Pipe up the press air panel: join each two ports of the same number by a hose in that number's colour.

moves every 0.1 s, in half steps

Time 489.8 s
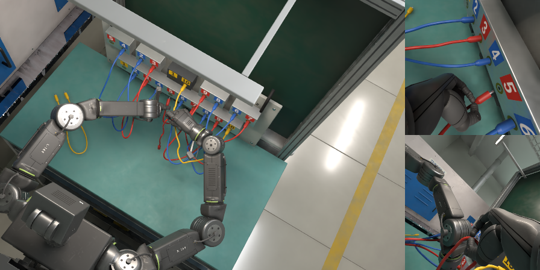C567 R520852402442568545450427546000t514531591i516545591m505538553r492536547l482535543e557862303 L521898433577560523564432463000t514469591i516456593m505462552r491463547l482465542e436833389

R496498499
hold
hold
R497498497
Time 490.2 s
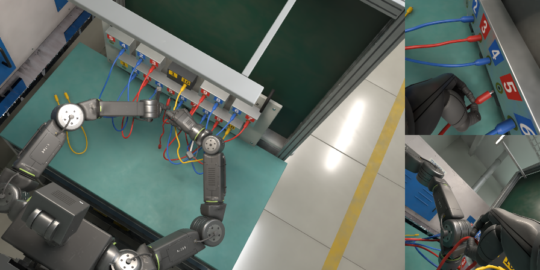C567 R520852402442568545450427546000t514531591i516545591m505538553r492536547l482535543e557862303 L522898434577560523564432463000t514469591i516456593m505462552r491463547l482465542e437833389

hold
hold
hold
hold
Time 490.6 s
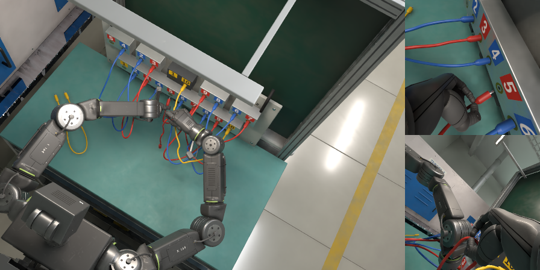C567 R520852402442568545450427546000t514531591i516545591m505538553r492536547l482535543e557862303 L522898434577560523564432463000t514469591i516456593m505462552r491463547l482465542e437833389

hold
L496490499
L494486500
L496486505
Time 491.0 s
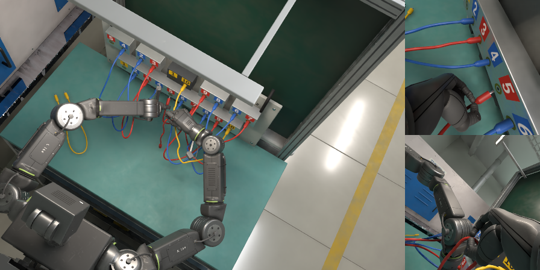C567 R520852402442568545450427546000t514531591i516545591m505538553r492536547l482535543e557862303 L521897434577560523564432463000t514469591i516456593m505462552r491463547l482465542e436832389

L499492507
L501496508
L502496507
L500496506
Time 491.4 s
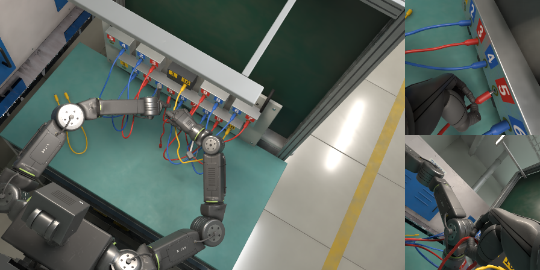C567 R520852402442568545450427546000t514531591i516545591m505538553r492536547l482535543e557862303 L522896435577560523564432463000t514469591i516456593m505462552r491463547l482465542e437833389

L499496507
L494492508
L489488507
L484484507t502487493i503513491
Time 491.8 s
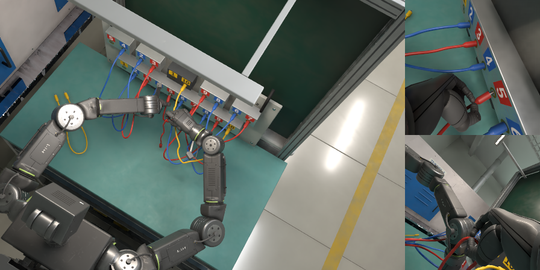C567 R520852402442568545450427546000t514531591i516545591m505538553r492536547l482535543e557862303 L521895436577560523564432463000t514470591i516455593m505462552r491463547l482465542e437833389

L484484507t502485491i503515489
L491488514t503483489i504517487
L500492518t503481487i505519484
L508496525t503479486i505520483
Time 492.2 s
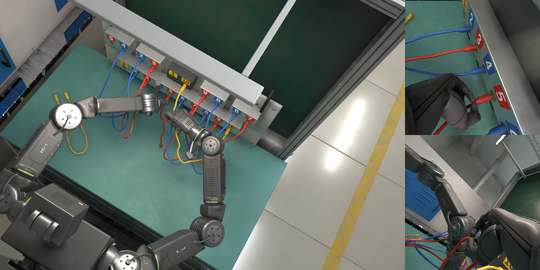C567 R520852401442568545450427546000t514531591i516545591m505538553r492536547l482535543e557862303 L520893437577560523564432463000t514469591i516455593m505462552r491463547l482465542e436832389

L512498529t504477484i506522481
L512500523
L508498515
L504496517t504478484
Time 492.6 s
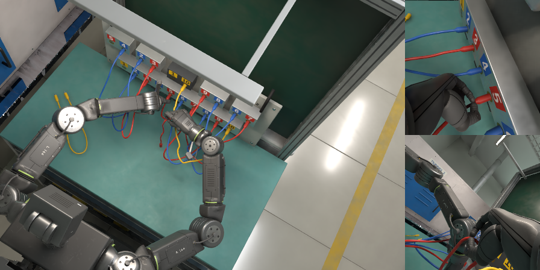C567 R520851401442568546450427546000t514531591i516545591m505538553r492536547l482535543e556862303 L521894438577560523564432463000t514469591i515455593m505462552r491463547l482465542e438835388

L501496517
L500498518
L501502517
L499500510
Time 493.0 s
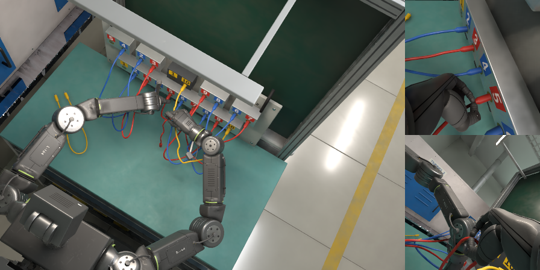C567 R520851401442568546450427546000t514531591i516545591m505538553r492536547l482535543e556862303 L521894438577560523564432463000t514469591i515455593m505462552r491463547l482465542e438835388

L496498505
L496498502
hold
hold
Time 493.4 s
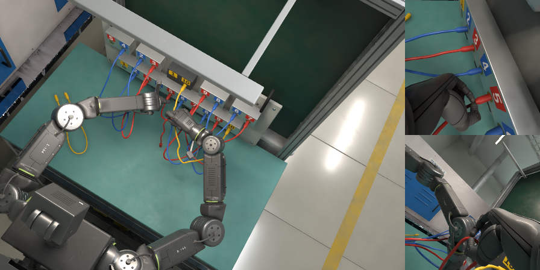C567 R520852402442568545450427546000t514531591i516545591m505538553r492536547l482535543e556862303 L521894438577560523564432463000t514469591i516455593m505462552r491463547l482465542e437833389

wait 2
Lt504478484m500500501
Lt503484489i504515487m500500502r500501502l500500501
Lt501498497i501500496m500501503l501502504
Lt500509499i499488498m500502507r500502507l501502506
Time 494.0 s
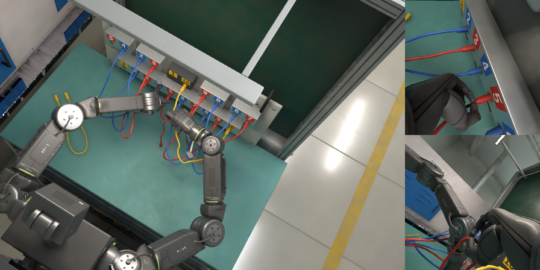C567 R520852402442568545450427546000t514531591i516545591m505538553r492536547l482535543e556862303 L521894438577560523564432463000t514469590i516455592m505463554r491464548l482465544e437833389

Lt500511500i499487499m500501508r500501504
Lt500511501i498487500r500501503l500501503
Lt500505501i499495501m500499504r500500503
Lt500501500i499498500l500500502
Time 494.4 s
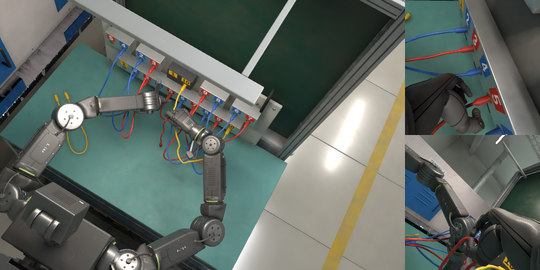C567 R520852402442568545450427546000t514531591i516545591m505538553r492536547l482535543e557862303 L521894439577560523564432463015t514480590i514441591m505464562r491466553l482467549e437833389

Lt500499500r500500504
L496498499r500501504
hold
hold
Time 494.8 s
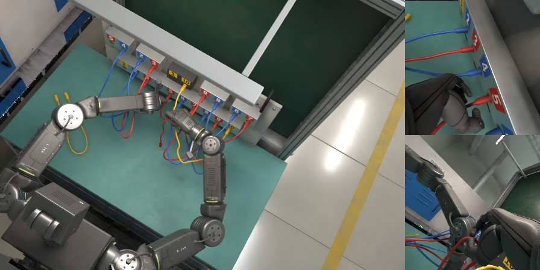C567 R520852402442568545450427546000t514531591i516545591m505538553r492536547l482535543e557862303 L521894439577560523564432463014t514479590i514441591m505463563r492466557l482467550e437833389

L494496498i500500501
L484488494
L472476490498500499500
R491496495497498500500 L470460483497498497500
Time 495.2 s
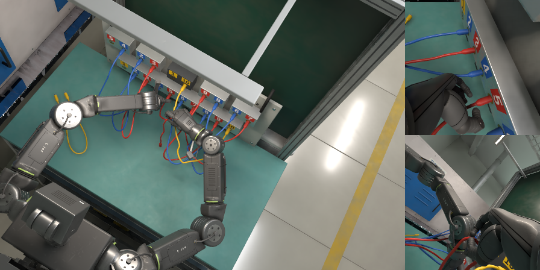C567 R520852402442568545450427546000t514531591i516545591m505538553r492536547l482535543e557862303 L519892438577559523563432463014t514479590i514442592m505463563r492467558l482467550e434831390

R485492490496498502500 L477444478494494498500r500500499
R476490482492496504500 L495424469487486494500r500500498
R470488477488494505500 L508408460479480490500i500500499
R467488477485494508500 L507402448467472480500
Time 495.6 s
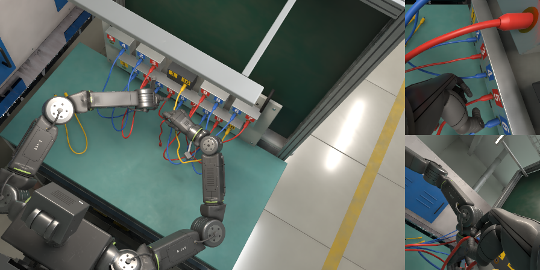C567 R517851400440569541450428548000t514531591i516545591m505538553r492536547l482535543e557862302 L518881434577558525563428472014t514479590i514442592m505463563r492467556l482467550e430824390

R469488481485496508500 L493404440458466472500
R473490488485500508500 L473416436449462465500
R477492493488502505500 L459432437446462462500
R481496497489504507500 L449448436443464459500e404486521
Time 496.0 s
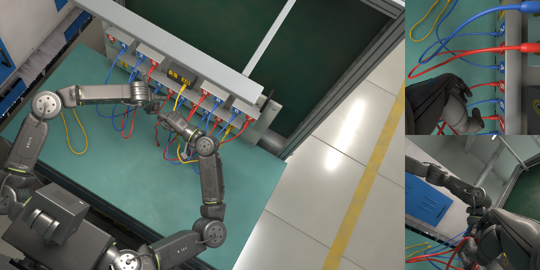C567 R513849397436569535453430554000t514531591i516545591m505538553r492536547l482535543e558861302 L515866424582551527551414506014t514479590i514442591m505463563r492467556l482467550e421817392

R486498498490504505500 L443460434444464458500
R489498501490506505500 L440472428443464459500
R490496499490504505500 L437482423441462461500
R490496499489502507500 L436504415443464465500
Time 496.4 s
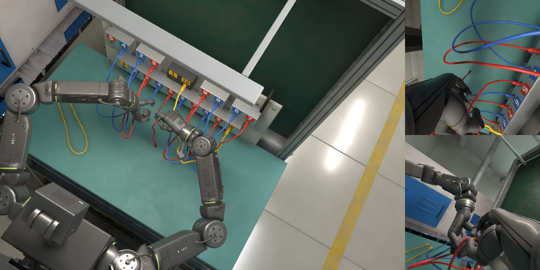C567 R511849397435569532457432559000t514531591i516545591m505538553r492536547l482535543e558860301 L506860412586540531525413543014t514479590i514442591m505463563r492467556l482467550e402817395

R490496497488500508500 L436526405448464469500
R491496495486498507500 L445550401454468477500
R492496491486496507500 L453570403460470482500
R493496489486494507500 L464586409463472485500
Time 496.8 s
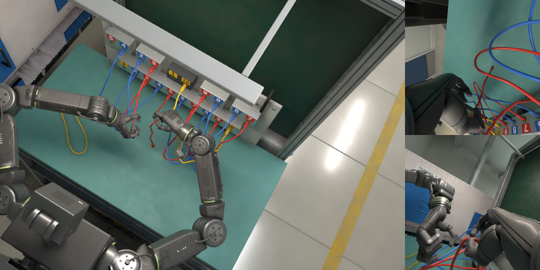C567 R509849397432568527460435564000t514531591i516545591m505538553r492536547l482535543e558859302 L496866397585536538500427568014t514479590i514442591m505463563r492467556l482467550e387820395

R495498488486494507500 L472598419465470486500
R495500488486496507500 L477606425459468481500
R493500486486500507500e504492495 L480608434454464477500
R492500488488502508500e505492494 L484604442448464472500
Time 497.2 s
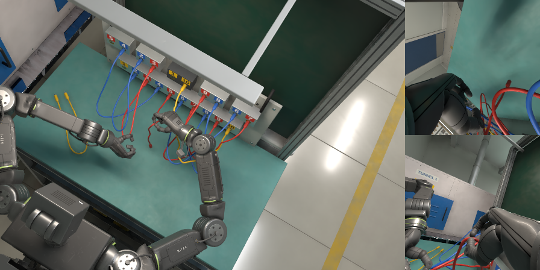C567 R508849395428567519461438568000t514531591i516545591m505538553r492536547l482535543e558858302 L492884385581537546479446581014t514479590i514442591m505463563r492467556l482467550e384829396

R492500488489504507500 L485592456449462470500
R495502490490504505500 L487578468456466471500
R496502492492504504500 L490564478465470476500
R498500493495502503500 L494546485474478481500
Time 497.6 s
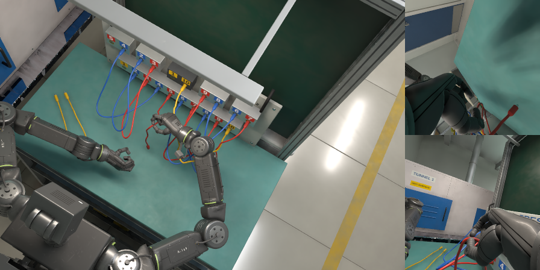C567 R507849393426565517465441573000t514531591i516545591m505538553r492536547l482535543e559857300 L489898378577538552455474586014t514479590i514442591m505463563r492467556l482467550e376859393

R497500495 L495532490482486487500
L497518495491492492500
hold
R500498497
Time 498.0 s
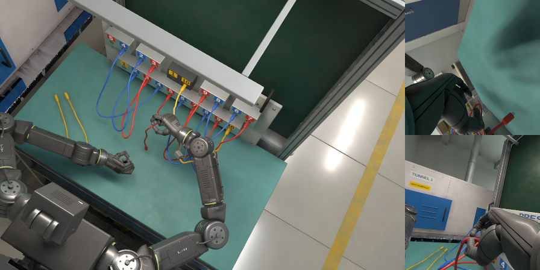C567 R507849393426565516465442574000t514531591i516545591m505538553r492536547l482535543e559858300 L489903378575538554448484584014t514479590i514442591m505463563r492467556l482467550e373868389

hold
hold
hold
hold
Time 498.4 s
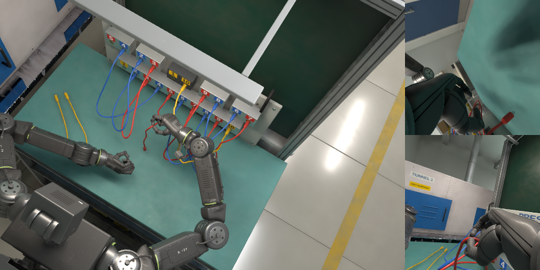C567 R507849393426565516465442574000t514531591i516545591m505538553r492536547l482535543e559858300 L489903378575538554448484584014t514479590i514442591m505463563r492467556l482467550e373868389

R500498497 L498498499
hold
hold
hold
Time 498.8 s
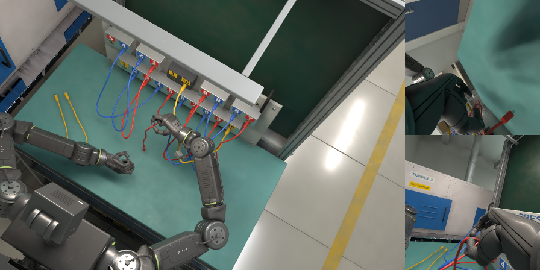C567 R507849393426565516465442574000t514531591i516545591m505538553r492536547l482535543e559858300 L489903378575537554448484584014t514479590i514442591m505463563r492467556l482467550e373868389

hold
hold
hold
hold
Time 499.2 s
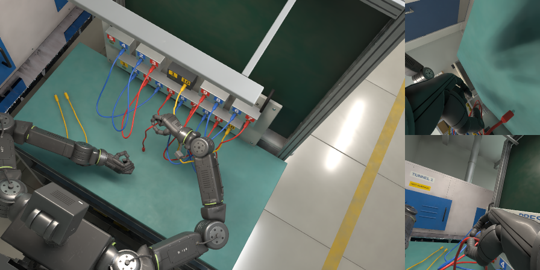C567 R507849393426565516465442574000t514531591i516545591m505538553r492536547l482535543e559858300 L489903378575537554448484584014t514479590i514442591m505463563r492467556l482467550e373868389

hold
hold
L508508515e508510499
L520520532501500498500e517512501
L530530551503500500500e527514505
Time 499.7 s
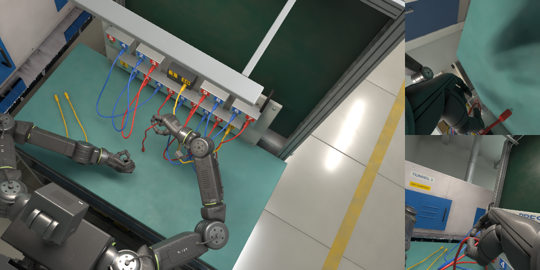C567 R507849393426565516465442574000t514531591i516545591m505538553r492536547l482535543e559858300 L490904380576537554448484584014t514479590i514442591m505463563r492467556l482467550e374869389

L535532558504500498500
L536528557
L537520549
L537512539
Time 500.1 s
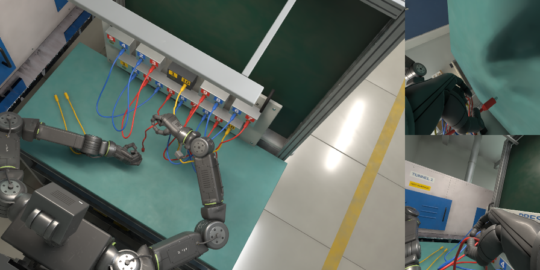C567 R507849393426565516465442574000t514531591i516545591m505538553r492536547l482535543e559858300 L497909390576536554448483584014t514479590i514442591m505463563r492467556l482467550e381869391

L536504528
L524500515
L510498506
hold
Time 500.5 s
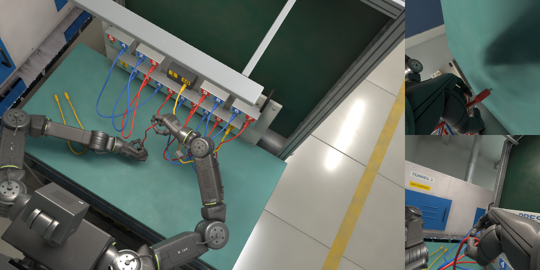C567 R507849393426565516465442574000t514531591i516545591m505538553r492536547l482535543e559858300 L502910394576536554448483584014t514479590i514442591m505463563r492467556l482467550e386867393

hold
hold
Lt500497500i500502500
Lt500495500i500504500
Li500504500
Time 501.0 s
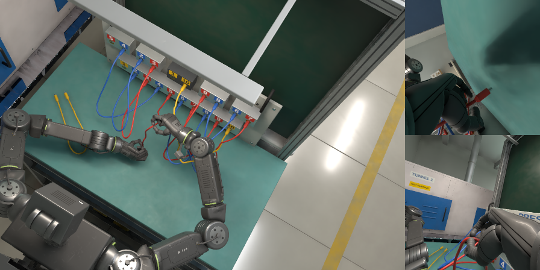C567 R507849393426565516465442574000t514531591i516545591m505538553r492536547l482535543e559858300 L501910394576536554448483584010t514476590i514444591m505463563r492467556l482467550e386867393

Li500505500
Li500505500
Lt500499500
Lt500498500i500505500
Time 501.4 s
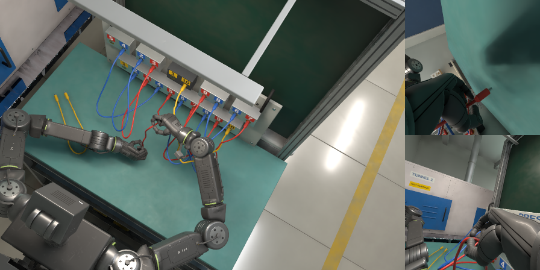C567 R507849393426565516465442574000t514531591i516545591m505538553r492536547l482535543e559858300 L501910394576536554448483584005t514474590i515449592m505463563r492467556l482467550e386867393

Lt500498500i500505500
Lt500497500
Lt500497500i500505500
Lt500496500i500505500
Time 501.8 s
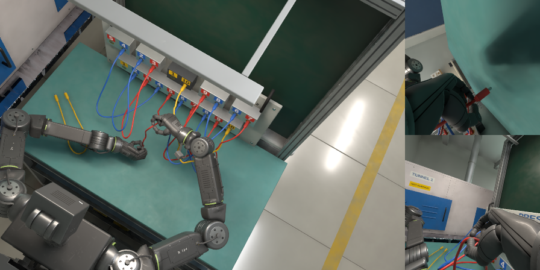C567 R507849393426565516465442574000t514531591i516545591m505538553r492536547l482535543e559858300 L501910394576536554448483584000t514471591i516454592m505463563r492467556l482467550e386867393

Lt500496500i501505500
Lt500496500i501505499
Lt500497499i501506498
Lt502491495i502509494m500500499r500500499l500500499
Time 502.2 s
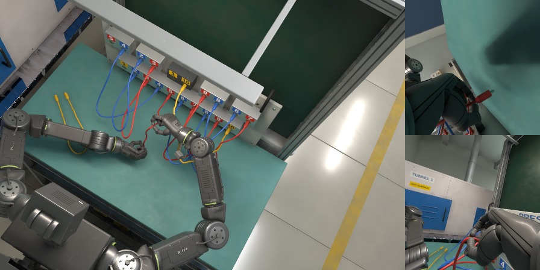C567 R507849393426565516465442574000t514531591i516545591m505538553r492536547l482535543e559858300 L501910394576536554448483584000t514471592i516456593m505463563r492467556l482467550e386867393

Lt503482489i504516487m500500497r500500497l500500498
Lt504476483i506521481l501500498
Lm500500497l501500498
Li505521482m500500497r500500498l501499498
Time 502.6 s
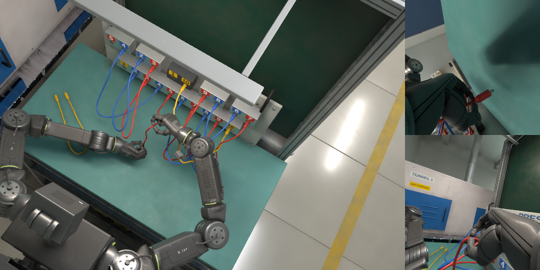C567 R507849393426565516465442574000t514531591i516545591m505538553r492536547l482535543e559858300 L501910394576536554448483584000t514470590i516456592m505463559r492467553l482467548e386867393

Lr500500498
Li505521483m500500497r500500498l500500498
Lr500500498l500500498
R498498499500502500500 L498498496m500500497r500500498
R495500503501504498500 L488488490503500500500r500500498l500500498
R491500511503508497500 L473476482504502498500m500500498r500499498
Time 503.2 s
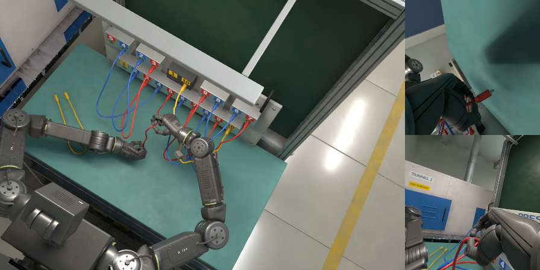C567 R507849393426565517466442574000t514531591i516545591m505538553r492536547l482535543e560858300 L501909393576536555448483584000t514469590i516456592m505463555r492467550l482466545e385867393

R483502523505516494500 L451454472508506496500m500499498l500499498
R477502533508522491500 L433436465512508495500
R472504542509528486500 L420416464518512497500r500499499e421434494
R468504544510530485500 L418404473528516500500e424402497
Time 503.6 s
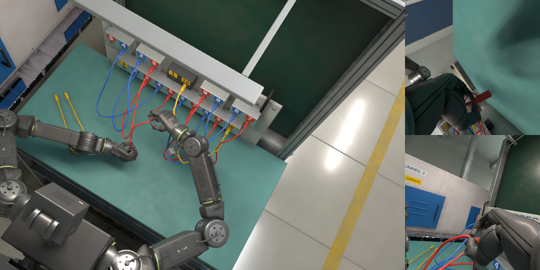C567 R504850399431568527471441575000t514531591i516545591m505538553r492536547l482535543e559856301 L491900388579531554451478584000t514469590i516456592m505462553r492466548l482465543e374863391

R470502542512528486500 L426398495539522507500
R469500537512526486500e497480513 L436396517549524513500r500499499e457340498
R471500531510522488500e496446520 L447398544555526518500e468342489
R474498528510522488500 L454402561560526522500e473380480
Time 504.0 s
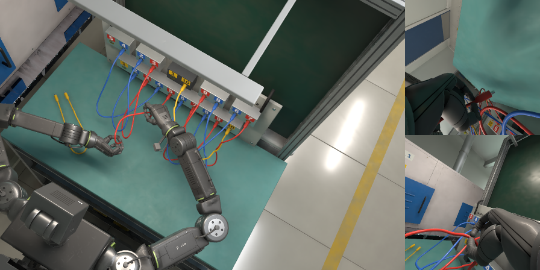C567 R499851406443571541479438576000t514531591i516545591m505538553r492536547l482535543e559850304 L480883390584522550464454581000t514469590i516456592m505462553r492465547l482465543e365839390

R477496525510520488500 L458408575562530523500
R475496521510518488500 L459412583562532523500
R472496521509518489500 L457420595559532521500
R472496521509520489500 L455428603557532519500
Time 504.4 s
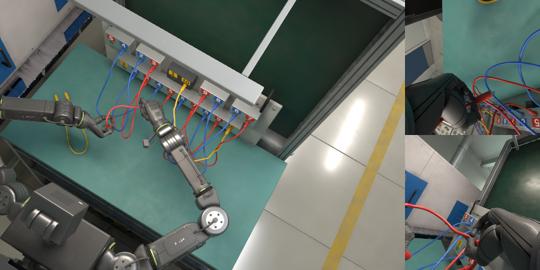C567 R495850411453572551482435574000t514531591i516545591m505538553r492536547l482535543e558840307 L472868404590516541485424563000t514469590i516456592m505462553r492464547l482465543e359830386

R478496523509522489500 L454438610555530515500
R480496520509522489500 L455446616554528514500
R480496520509522489500 L459456623549526513500
R480496517509520489500 L466466628548524512500
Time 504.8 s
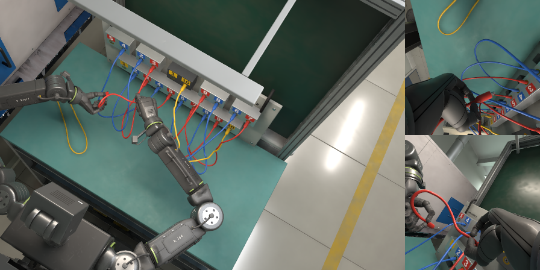C567 R492850415464572560487433573000t514531591i516545591m505538553r492536547l482535543e554849313 L465858423595513529501407538000t514469590i516456592m505462553r492464547l482465543e358830386

R483494517510518488500 L476480631545524512500e539496522
R484492516510518488500 L486490632543522510500e554496529
R487492512509516489500 L497500631539520509500e568498534
R487490510509514489500e478510523 L504506626536518507500
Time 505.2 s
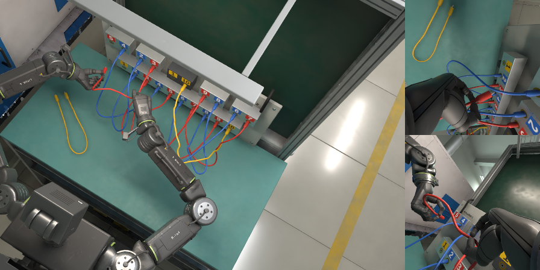C567 R489849419476570567490430571000t514531591i516545591m505538553r492536547l482535543e549854317 L462856445597513518511401513000t514469590i516456592m505462553r492464547l482465543e366830390

R489492507508510491500e486502517 L510510613532516506500
R490492505506508492500 L511510596527512505500
R495496503505506494500 L510508572522508505500
R496496502504506495500 L508506549516504503500
